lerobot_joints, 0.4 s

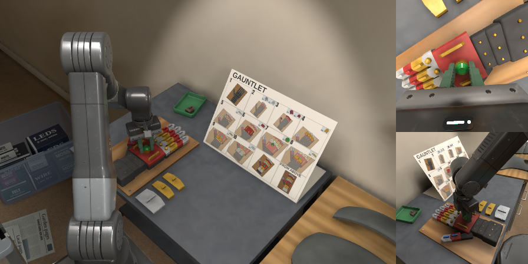R joints -47 41 96 0 44 157, 418 289 53, 0 0 -100, -94 35 0, 27. Torso joints 446. Base. Camera -113 -556 1057, 49 53 -69, 73 -68 0
{"j1.pos": -47.0, "j2.pos": 40.7, "j3.pos": 95.7, "j4.pos": 0.2, "j5.pos": 43.5, "j6.pos": 157.3, "grip.pos": 25, "t1.pos": 446.0, "forward.pos": 0.0, "left.pos": 0.0, "turn_left.pos": 0.0}

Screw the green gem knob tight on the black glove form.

{"j1.pos": -47.0, "j2.pos": 40.7, "j3.pos": 95.6, "j4.pos": 0.1, "j5.pos": 43.8, "j6.pos": 168.4, "grip.pos": 36, "t1.pos": 446.1, "forward.pos": 0.0, "left.pos": 0.0, "turn_left.pos": 0.0}
